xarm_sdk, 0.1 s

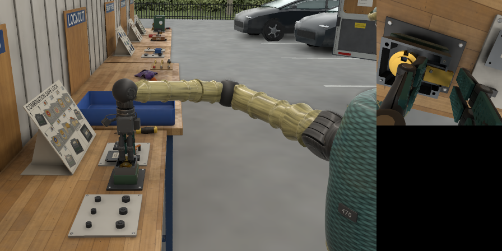R 588 -665 91, 0 -1 -100, -40 -92 1, 47. Base. Camera 961 609 660, -41 -85 -33, -90 43 2
arm.set_servo_cartesian([588.3, -664.5, 91.5, 179.6, -0.2, -23.4])
arm.set_gripper_position(354)
base.move(0.0, 0.0, 0.0)

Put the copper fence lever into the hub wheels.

arm.set_servo_cartesian([582.2, -676.6, 115.9, 177.3, -3.4, -18.3])
